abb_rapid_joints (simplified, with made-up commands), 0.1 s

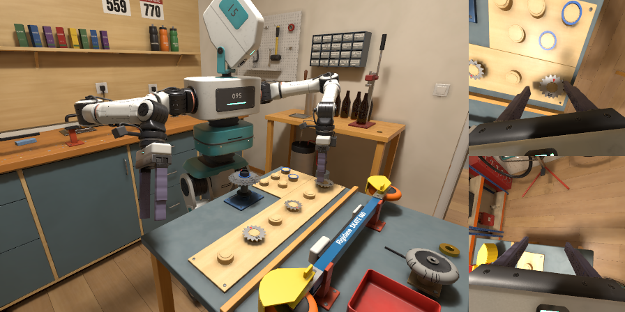R joints 81 84 -76 111 -115 79 -65, 493 -495 132, 44 -25 -86, -90 -12 -42, 96. L joints 105 39 -112 101 -85 72 -88, 487 180 54, 9 -2 -100, -52 85 -6, 88. Torso joints 361. Base. Camera 1025 -619 481, -77 53 -36, 57 82 0
T_ROB_R: MoveAbsJ [81.2,83.7,-75.6,110.7,-114.6,78.9,-65.3], v10, fine, tool0;
T_ROB_R: g_MoveTo 96.5;
T_ROB_L: MoveAbsJ [104.7,39.3,-112.3,101.3,-85.0,71.9,-88.5], v10, fine, tool0;
T_ROB_L: g_MoveTo 88.1;
Set_torso [361.3];
Set_base [0.0,0.0,0.0];

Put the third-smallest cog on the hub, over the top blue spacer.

T_ROB_L: MoveAbsJ [101.8,37.8,-112.7,94.6,-82.0,73.8,-95.1], v300, fine, tool0;
